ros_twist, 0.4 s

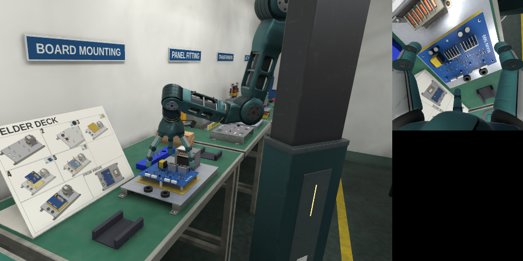R 204 287 908, -1 0 -100, -92 38 1, 148, tips 0 -84 152, 73 42 152, -73 42 152. Base. Camera -623 646 1270, 84 -47 -27, -47 -88 6

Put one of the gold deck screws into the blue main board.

twist: {linear: {x: 0.084, y: 0.004, z: 0.049}, angular: {x: 0.00, y: 0.00, z: 0.00}}
gripper: {position: 0.116}
thumb: {thumb_x: 0.000, thumb_y: 0.033, thumb_z: 0.001}
index: {index_x: -0.038, index_y: -0.022, index_z: 0.001}
middle: {middle_x: 0.038, middle_y: -0.023, middle_z: 0.001}
cmd_vel: {linear: {x: 0.000, y: 0.000}, angular: {z: 0.000}}
